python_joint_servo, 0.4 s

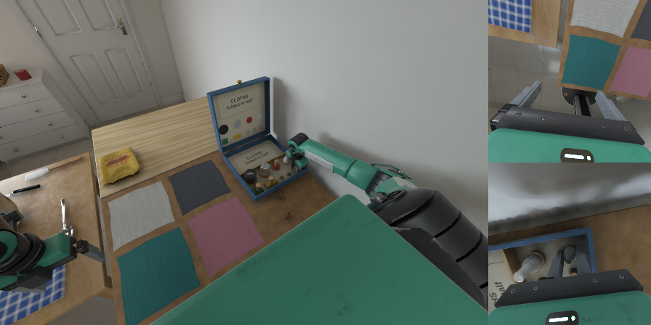R joints 16 53 -26 74 -134 76 -85, 517 -602 807, 0 -17 -98, -100 1 -1, 24. L joints 35 49 -37 132 68 -114 62, 418 254 1076, 0 0 -100, 1 -100 0, 110. Torso joints 788. Base. Head -31 49. Camera 121 -42 1577, 56 -34 -75, -52 -85 0
right.servo_j([0.281, 0.920, -0.454, 1.296, -2.339, 1.331, -1.480])
right.gripper.move(0.024)
left.servo_j([0.613, 0.861, -0.650, 2.307, 1.181, -1.997, 1.085])
left.gripper.move(0.110)
torso.move(0.788)
base.move(0.000, 0.000, 0.000)
head.move(-0.548, 0.848)

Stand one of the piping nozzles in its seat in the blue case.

right.servo_j([0.282, 0.920, -0.454, 1.296, -2.338, 1.333, -1.481])
right.gripper.move(0.039)
